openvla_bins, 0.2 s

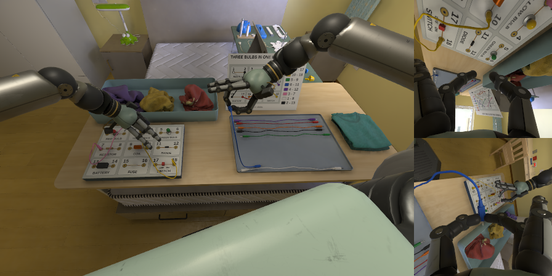R 71 -101 526, -74 55 38, -67 -56 -49, 5, tips 0 -13 129, 23 91 139, 0 9 130, -23 88 141. L -243 -49 663, 44 30 85, -49 -71 51, 23, tips 0 21 145, 23 -101 130, 0 -20 147, -23 -100 131. Base. Head -19 54. Camera 686, 0 -58 -81

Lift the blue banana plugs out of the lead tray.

116 103 111 81 134 160 0 128 128 128 128 128 128 128 128 128 128 128 128 128 128 128 128 128 128 47 128 128 128 128 128 128 128 128 128 128 128 128 128 128 128 128 128
